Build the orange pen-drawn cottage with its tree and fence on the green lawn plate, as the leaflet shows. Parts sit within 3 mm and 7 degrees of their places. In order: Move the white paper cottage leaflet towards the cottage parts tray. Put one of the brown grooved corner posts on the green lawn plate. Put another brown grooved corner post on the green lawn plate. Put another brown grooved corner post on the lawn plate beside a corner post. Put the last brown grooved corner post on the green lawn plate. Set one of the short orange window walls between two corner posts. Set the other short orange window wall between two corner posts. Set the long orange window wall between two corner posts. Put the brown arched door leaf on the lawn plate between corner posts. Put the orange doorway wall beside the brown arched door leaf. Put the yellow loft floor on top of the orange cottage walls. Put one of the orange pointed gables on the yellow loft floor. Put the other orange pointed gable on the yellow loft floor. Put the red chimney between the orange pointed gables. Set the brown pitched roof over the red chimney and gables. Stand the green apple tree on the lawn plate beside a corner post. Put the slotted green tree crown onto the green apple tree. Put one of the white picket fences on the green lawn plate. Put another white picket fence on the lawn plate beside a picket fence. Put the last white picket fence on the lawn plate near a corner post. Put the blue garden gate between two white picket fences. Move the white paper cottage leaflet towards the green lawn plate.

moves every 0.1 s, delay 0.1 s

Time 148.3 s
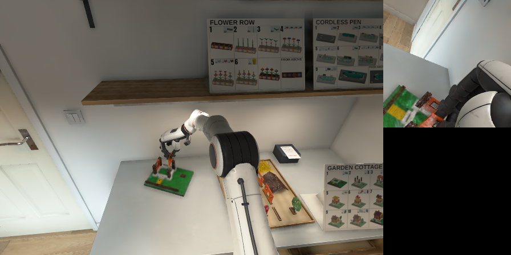C533 R473669434493600503405492530000t521557676i533574678m509576677r485561579l469559572e528574330

R501500499500501500500
R501502499499502500500
R501504499498502500500
R501504499498502500500
R501503499499502499500
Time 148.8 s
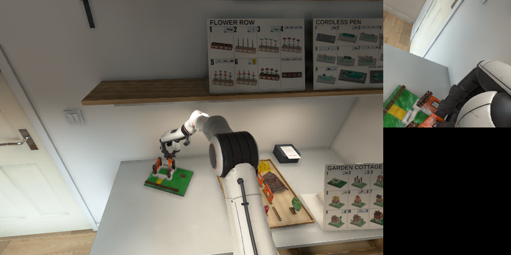C533 R473670434493600502406493533000t521557676i533574678m509576677r485561579l469559572e528574331

R501503499499502499500
hold
hold
hold
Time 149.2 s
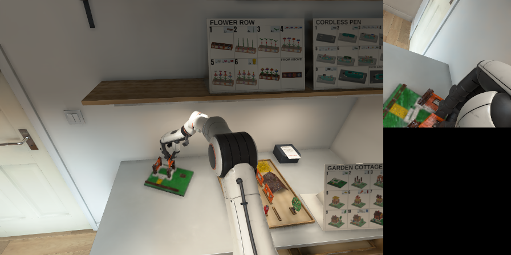C533 R473672434494600500407494535000t521557676i533574678m509576677r485561579l469559572e527575331

hold
R501499499501500501500m499489495
R500500499501499501500
hold
R500501500500500501500
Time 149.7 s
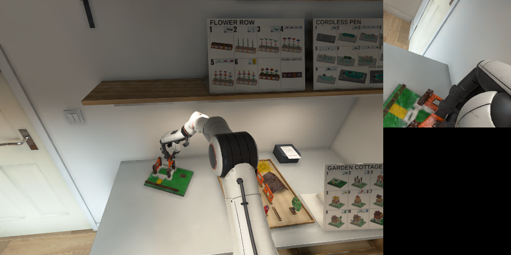C533 R473672434493600501406493535000t521557676i533575678m509576677r485561579l469559572e528575331

R500501500
R500501500
R500500500
R500500500
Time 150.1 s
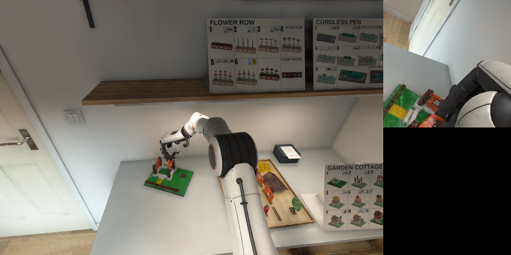C533 R473673434492600501406492535000t521557676i533575678m509576678r485561579l469559572e528575331

R500500500
R500501500
R501502499
R502503498
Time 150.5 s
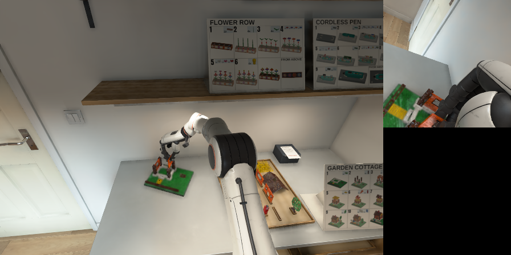C533 R473674435492600501406493535000t521557676i533575678m509576678r485561579l469559572e527576332

R502504498
R501505499
R501505499
R501504499
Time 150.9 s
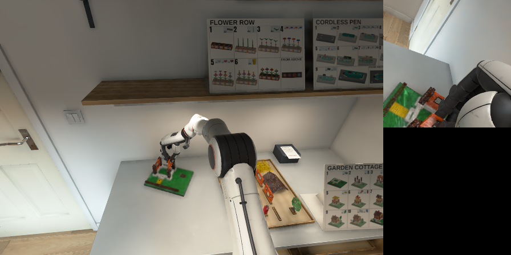C533 R473676434492600501406492535000t521557676i533575678m509576678r485561579l469559572e527576332

R501504499
R501504499
R501504499
R501504499
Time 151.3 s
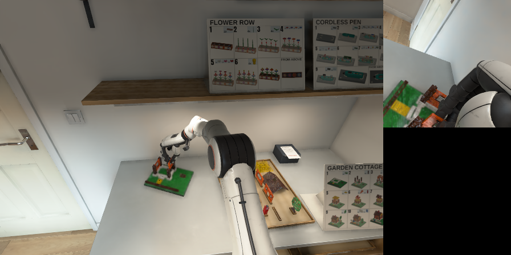C533 R473679434492600501406493535000t521557676i533575678m509576678r485561579l469559572e527577333

R500504499
R500504499
R501504499
R501504499
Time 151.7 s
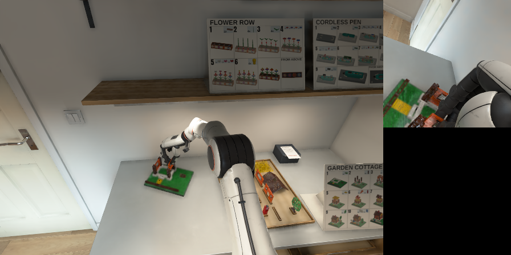C533 R473681434492600501406492535000t521557676i533575678m509576678r485561579l469559572e527578334

R501504499
R501504499
R501504499
R501504499
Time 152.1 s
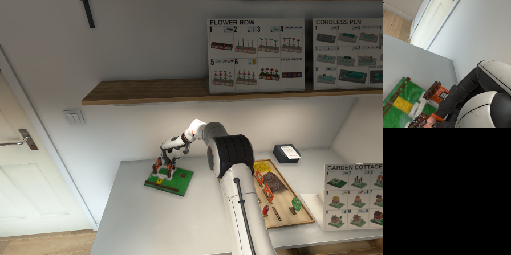C533 R473683434492600501406492535000t521557676i533575678m509576678r485561579l469559572e527579334

R501505499
R501505499
R500504499
R500503499
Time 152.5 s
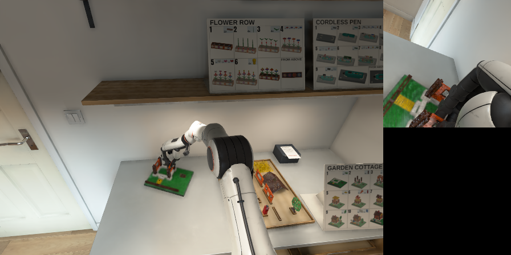C533 R473686434492600501407492535000t521557676i533575678m509576678r485561579l469559572e527580335

R501504499
R501504499
R501504499
R501504499
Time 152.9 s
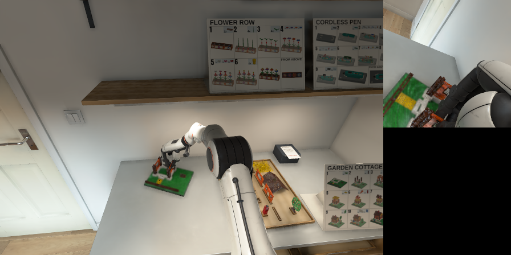C533 R473688434492600501406492535000t521557676i533575678m509576678r485561579l469559572e527581335

hold
R501499499
hold
hold
hold
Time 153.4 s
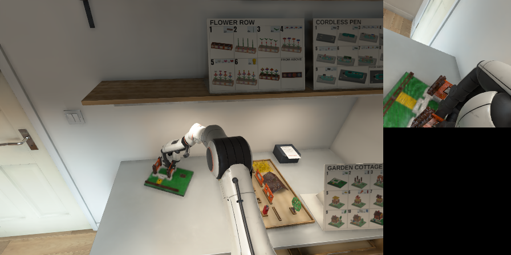C533 R473688434492600501406492535000t521557676i534575678m509576678r485561579l469559572e527581335

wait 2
Rt503521492i498489495m499491495
Rt501507498i499496499m500497499
Rt500499500i500501500m500501500
Rt500499500i499501500m500501500
Rt500499500i500502500m500502500
Rt500498500i500502500m500502500
Rt500495500i500507500m500506500r500499502l500499502
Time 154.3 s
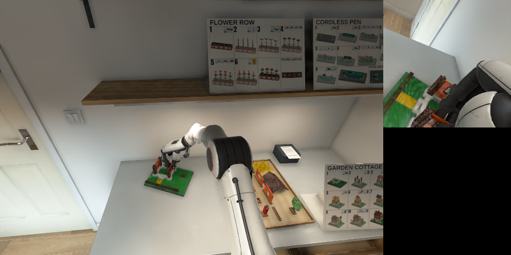C533 R473688434492600501406492535002t521555676i533577679m509578678r485561579l469559572e527581335

Rt500493500i500508500r500500505
Rt500496500i500506500r500498505l501497507
Rr500497509l501499504
R501498499t501500500l501498507
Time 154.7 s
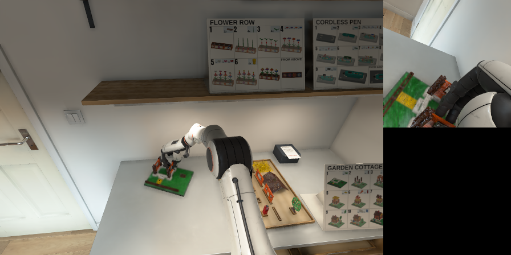C533 R473689434492600501406492535014t521548676i533584679m509584678r485560584l468557575e527581335

R501494499r500501505l501499506
R501489499r500500503l501498504
R501482499r500500503l501500502
R503477499500501500500r500499502l501500501
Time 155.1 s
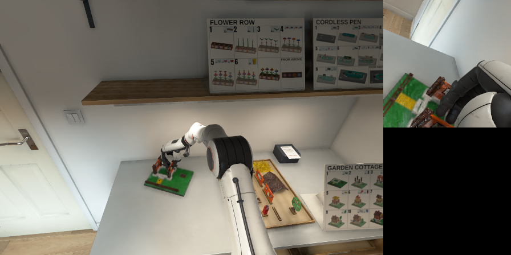C533 R473686434492600501407492535015t521549676i533585679m509584678r486558592l469555583e527579334

R512479499499504500500
R521487498498509500500
R530493497497513500500
R533495496497515499500
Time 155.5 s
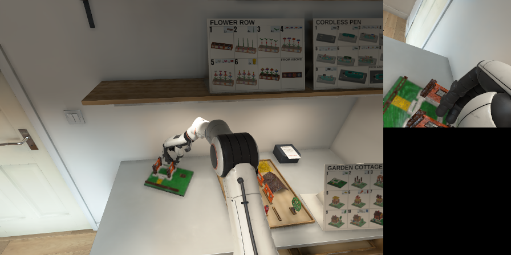C533 R479679434492600500410493544015t521549676i533585679m509584678r486558593l470555584e531573330

R535497497496517498500
R535498497496518498500
R533500497496518498500
R531499497495517498500
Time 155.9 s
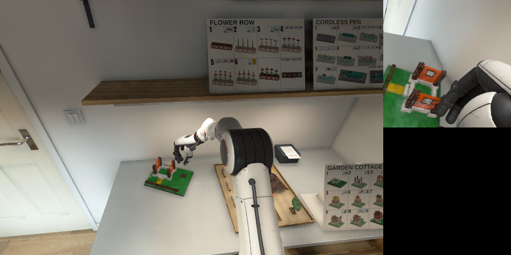C533 R494678432493600496425498566015t521549676i533585679m509584678r486558593l470555584e535567325

R530499497495517497500
R528499498496517497500
R527499498496518496500
R528499498495518496500
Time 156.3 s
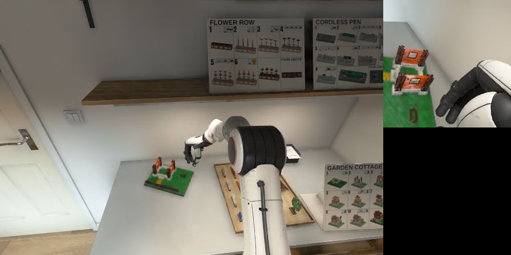C533 R507678431494599490445505583015t521549676i533585679m509584678r486558593l470555584e537563322

R527498498496517495500
R526498498497517495500
R525499497497517495500
R526499497497518495500
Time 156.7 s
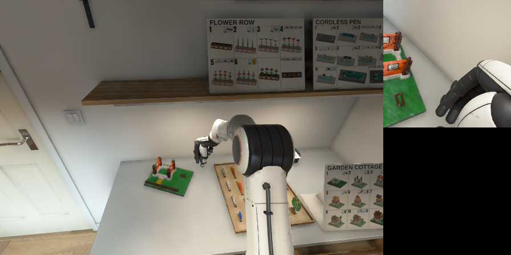C533 R519678430496599485470513594015t521549676i533585679m509584678r486558593l470555584e539561319

R526499498498518494500
R525499498498517494500
R525499498498517494500
R525499497499517494500
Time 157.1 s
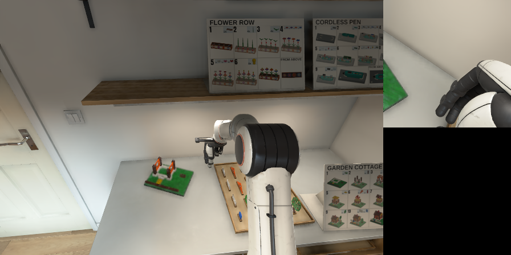C533 R530678429497598482498518598015t521549676i533585679m509584678r486558593l470555584e539559317

R525499497500518494500
R525499497500517494500
R526499497500517494500
R525499497501517494500
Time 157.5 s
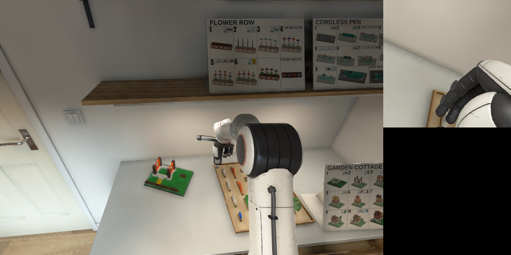C533 R540678429499598482522517596015t521549676i533585679m509584678r486558593l470555584e539559316

R525499497502518494500
R526499497502518494500
R526499497503518494500
R526500497503517495500
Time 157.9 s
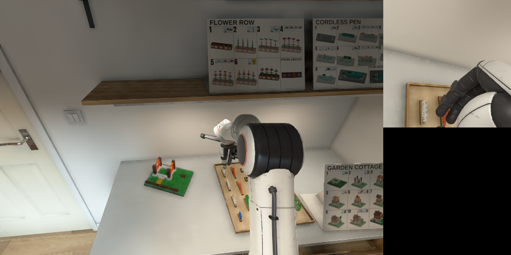C533 R553678428501599485552512585015t521549676i533585679m509584678r486558593l470555584e539559316

R526500496503517495500
R527500496503517495500
R527500496504517496500
R528499496504518496500
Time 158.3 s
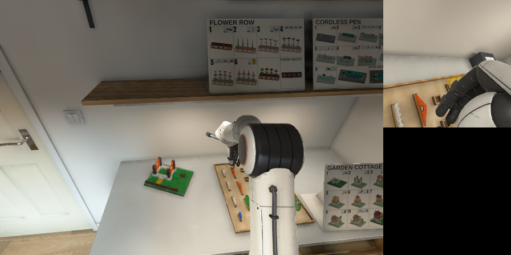C533 R563678427503599489570505571015t521549676i533585679m509584678r486558593l470555584e540559317

R529499496504518497500
R530499497504518497500
R531500496504518497500
R532500496504518498500
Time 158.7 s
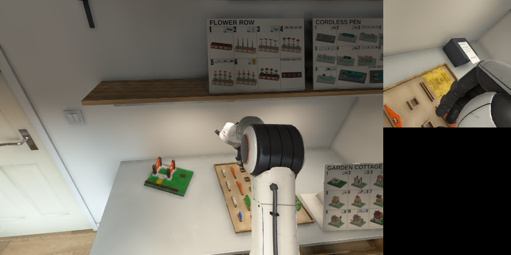C533 R578678425505600496589498546015t521549676i533585679m509584678r486558593l470555584e543562320

R534499496504517498500
R533499496503516498500
R530500496502514499500
R525499497502511499500
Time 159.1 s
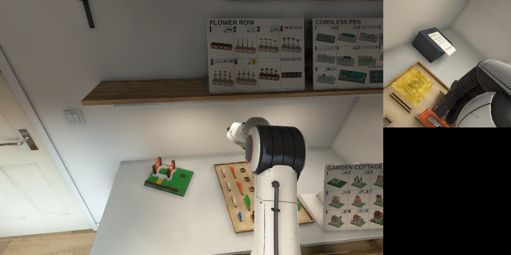C533 R592678424506600500598494522015t521549676i533585679m509584678r486558593l470555584e547565323

R518499497501507499500
R511499498500504499500
R505499499500502499500
hold
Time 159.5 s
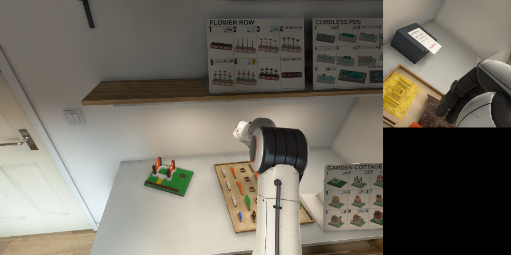C533 R599678424506600501599494512015t521549676i533585679m509584678r486558593l470555584e549566324

hold
hold
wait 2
R499500499
hold
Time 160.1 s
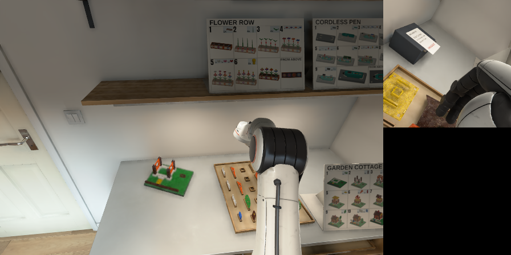C533 R599678423507600501599493512015t521549676i533585679m509584678r486558593l470555584e549567324

hold
hold
R500502499
R499507499
R499516499
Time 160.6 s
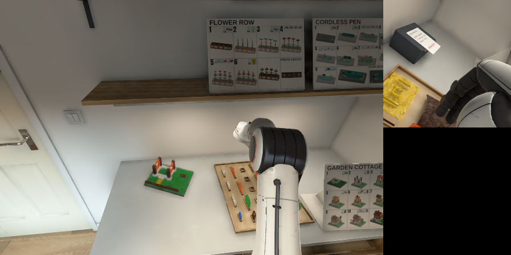C533 R599679423507600501599493512015t521549676i533585679m509584678r486558593l470555584e549567325

R499522499
R499525499
R499523499
R500517499
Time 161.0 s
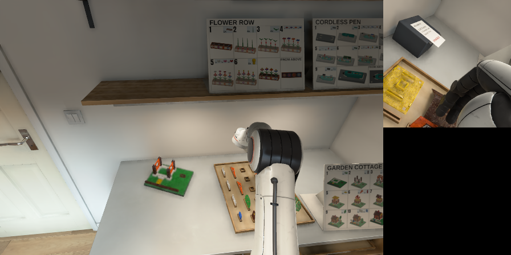C533 R599689423507600500599493512015t521549676i533585679m509584678r486558593l470555584e549571328

R500511499
hold
hold
R500499499
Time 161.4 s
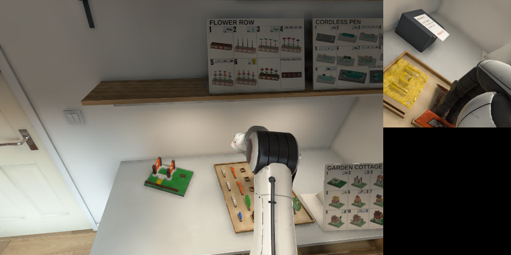C533 R599693423507600500599493512015t521549676i533585679m509584678r486558593l470555584e549573330

hold
Rt500502500i500496499m500497500
Rt500504500i500493499m500495500
Rt500504500m500495500
Rt500504500i500496500m500495500
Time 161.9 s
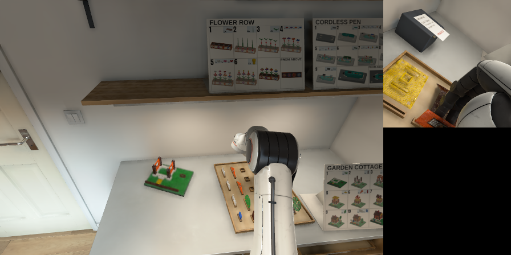C533 R599693423507600501599493512010t522550676i533581678m509581678r486558593l470555584e549573330

Rt500504500i500496500m500495500
Rt500504500i500496500m500495500
Rt500499500i500498500m500499500
Rt501510496i499497498m500496497r500500499l500501499
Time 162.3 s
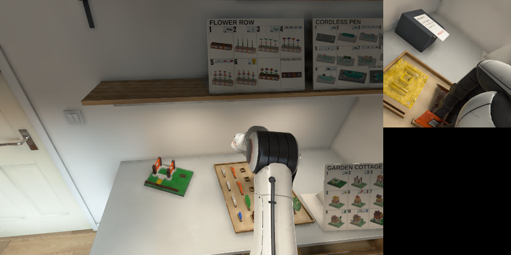C533 R599693423507600501599493512001t522554677i534576678m509576678r486558593l470555584e549573330

R500498499t502522491i498492496m499491494r500500496l501501497
R500495499t503529488i497488495m499487493l501501496
R500490499t503527489r500500496l501501496
R498482499500499500500t503526490i497488495r500500496l501501496
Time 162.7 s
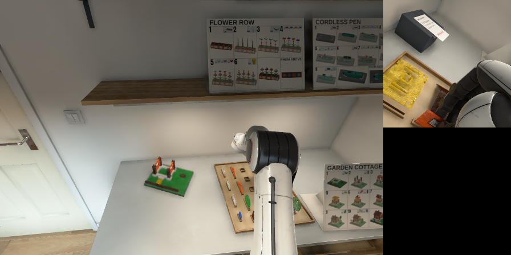C533 R599692423507600501599493512000t522557675i533575677m509575677r486558590l470556581e549572329

R495475500500498500500r500501496
R486472502500496500500r500501496l500501497
R476475503500494500500r500501496l500501497
R464480505500492500500
